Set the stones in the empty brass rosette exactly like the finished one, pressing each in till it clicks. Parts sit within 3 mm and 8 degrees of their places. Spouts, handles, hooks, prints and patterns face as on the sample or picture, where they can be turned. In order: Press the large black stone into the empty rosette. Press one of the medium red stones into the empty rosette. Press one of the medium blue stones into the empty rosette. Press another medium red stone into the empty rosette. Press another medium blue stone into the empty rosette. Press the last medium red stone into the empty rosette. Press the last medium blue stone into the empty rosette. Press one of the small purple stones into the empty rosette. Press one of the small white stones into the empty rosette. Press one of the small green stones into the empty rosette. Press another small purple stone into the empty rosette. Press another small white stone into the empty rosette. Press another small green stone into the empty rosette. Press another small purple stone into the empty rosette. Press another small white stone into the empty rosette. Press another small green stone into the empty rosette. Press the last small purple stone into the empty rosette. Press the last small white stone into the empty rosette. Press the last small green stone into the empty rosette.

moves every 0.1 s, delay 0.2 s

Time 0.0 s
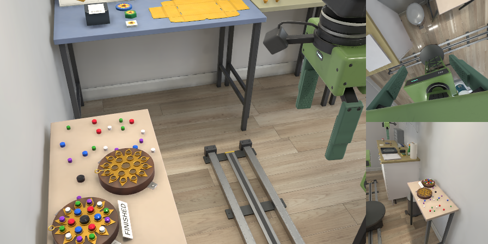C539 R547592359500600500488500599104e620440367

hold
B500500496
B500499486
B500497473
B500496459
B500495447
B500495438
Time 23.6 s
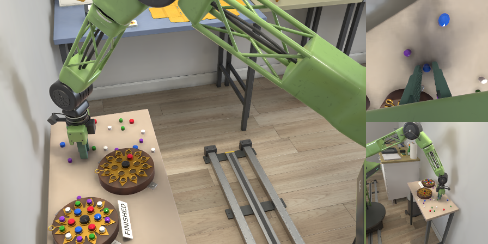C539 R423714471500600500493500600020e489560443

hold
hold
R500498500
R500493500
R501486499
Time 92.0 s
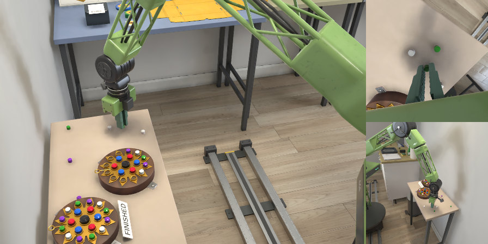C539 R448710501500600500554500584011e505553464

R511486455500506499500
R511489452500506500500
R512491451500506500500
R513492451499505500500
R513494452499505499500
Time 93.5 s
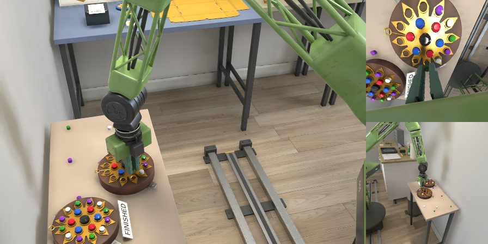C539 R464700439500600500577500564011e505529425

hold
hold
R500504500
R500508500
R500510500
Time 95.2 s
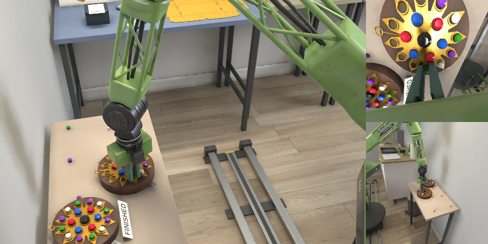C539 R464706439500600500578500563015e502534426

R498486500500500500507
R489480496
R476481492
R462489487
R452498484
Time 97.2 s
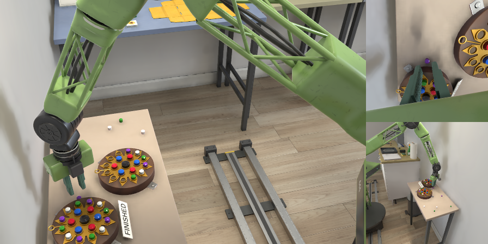C539 R427705426500600500578500563023e490545413

R500517500
R500514500
R500508500
R500503500
hold
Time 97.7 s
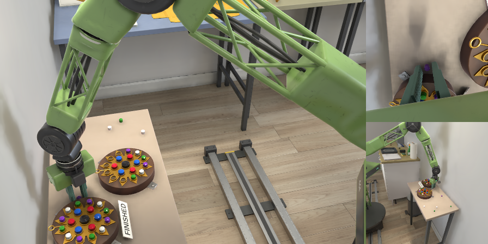C539 R427714426500600500578500563023e486551414

R500501500500500500477
hold
hold
hold
hold
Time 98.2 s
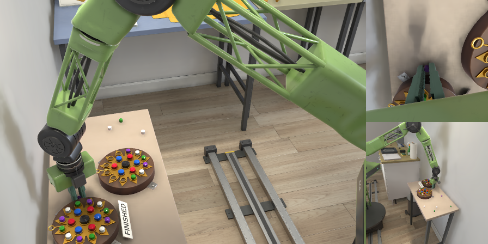C539 R427714426500600500578500563012e486552414

hold
R500498500
R500493500500502500500
R501485500500504500500
R502474501500505500500
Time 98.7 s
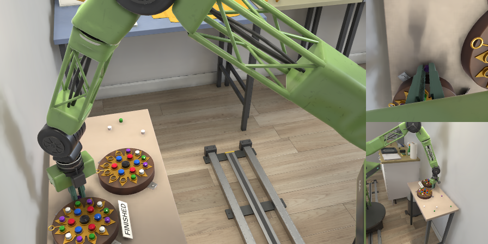C539 R427714426500600500578500563011e486552414

R505467502500506500500
R522471508500507500500
R539480514500507500500
R548489518500506500500
R548496517500506499500
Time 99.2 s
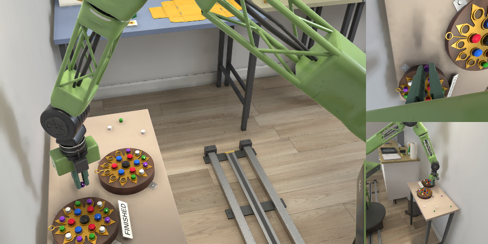C539 R434700428499600500584500554011e493541414

R542501515500507499500
R533504512500507499500
R521506508500506499500
R511506504500504500500
R504504501500502500500
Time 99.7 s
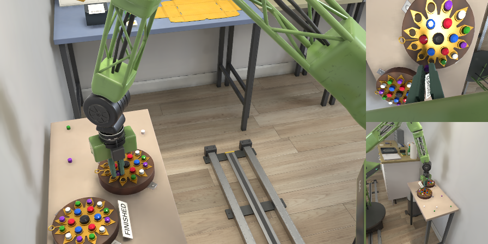C539 R455699436500600500590500543011e502532421

hold
hold
hold
R500504500
R500508500
R500510500
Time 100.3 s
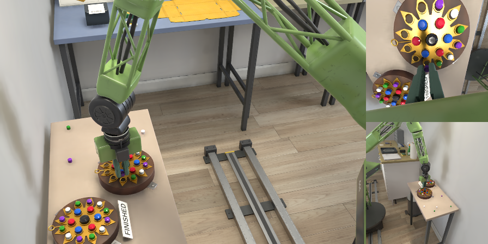C539 R457701437500600500591500541011e502532423

R500508500
R500507500
R500506500
R500507500
R500507500
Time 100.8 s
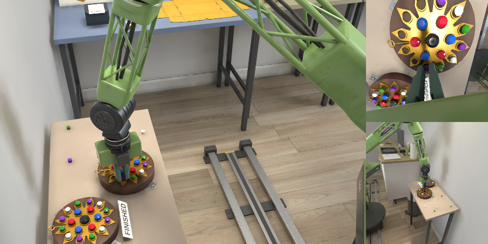C539 R457705437500600500591500541011e500535424

R500506500
hold
hold
R500503500
R500501500500500500510
R500501500500500500505
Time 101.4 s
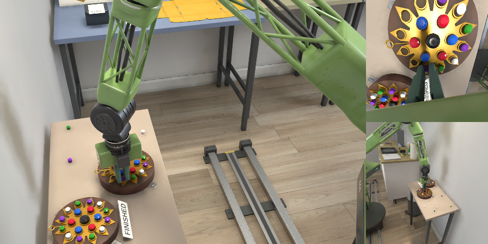C539 R457706437500600500591500541011e499536424

hold
hold
R500500500
R500494500
R500486502500500500508
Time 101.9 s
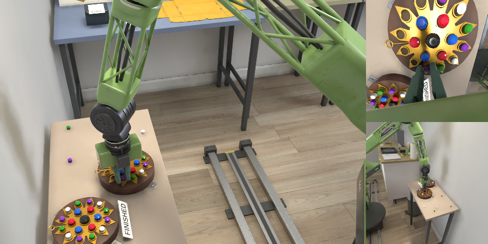C539 R457706437500600500591500541016e499536424

R502477511500496500500
R503476522500492500500
R505484537500489500500
R507496549500486500500
R507505555500485500500
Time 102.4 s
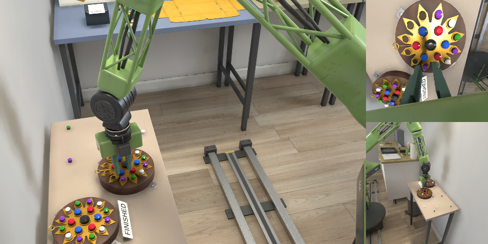C539 R457698441500600500589500546024e505530426

R508509555500485500500
R507511554500485500500
R508512555500485500500
R508513554501486500500
R508515552501486500500
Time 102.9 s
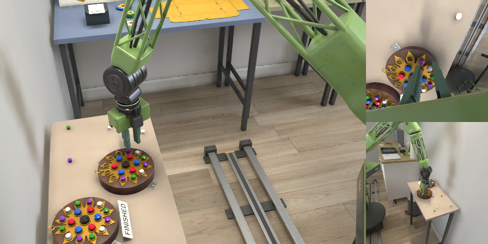C539 R461700469500600499573501568024e509534445

R506514544500485500500
R505512535500485500500
R502510521501487500500
R501507511501490500500
R501504504
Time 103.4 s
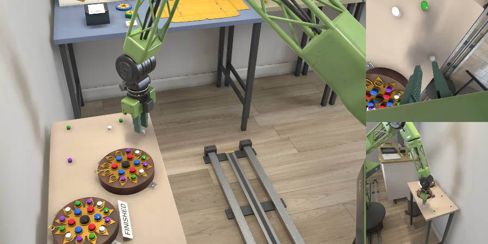C539 R465707494500600499552501585024e512543463

R500502501
hold
hold
hold
hold
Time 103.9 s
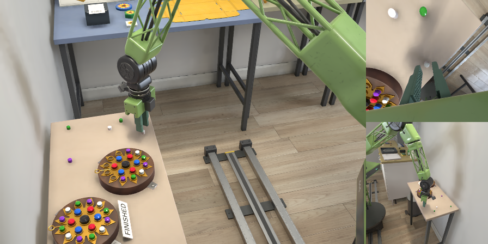C539 R465709497500600500544500590024e512545465

R500507500
R501514500
R500513500
R500507500
hold
hold
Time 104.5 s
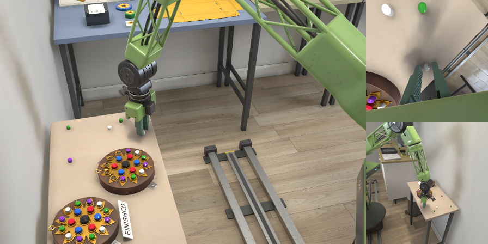C539 R466713497500600500544500590024e510548466

R500500500500500500476
hold
hold
hold
hold
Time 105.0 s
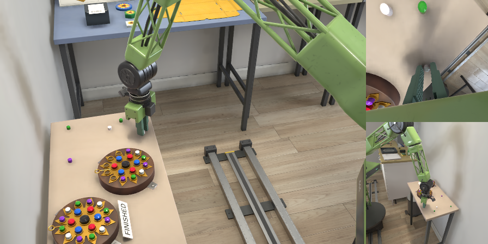C539 R465714497500600500544500590012e510548466

hold
R500499500500499500500
R500493500500496500500
R500485498500493500500
R498476491500490500500
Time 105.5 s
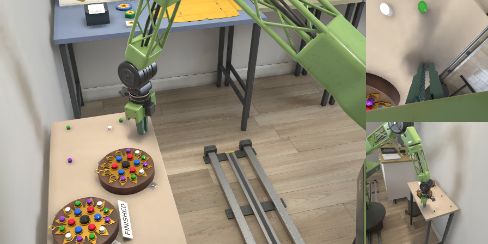C539 R465714497500600500544500590011e510548466

R495470481500488500500
R491472467500487500500
R488479455500488500500
R486487447500488500500
R486491446500487500500
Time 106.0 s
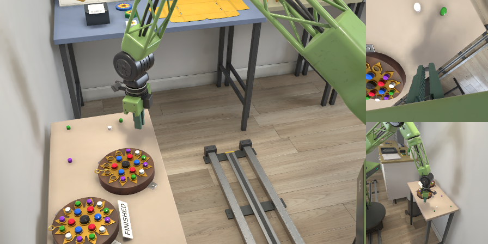C539 R463702489500600500526500596011e513539458

R486494446499487500500
R485496446499487500500
R485497445500487500500
R486499446500487500500
R488504455499488500500
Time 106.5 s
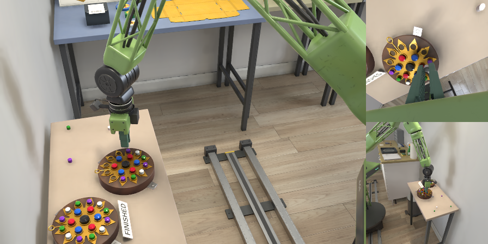C539 R456697461500600500503500600011e508533438

R491509467499488500500
R494511481500489500500
R497509491500491500500
R499505498
R500502500
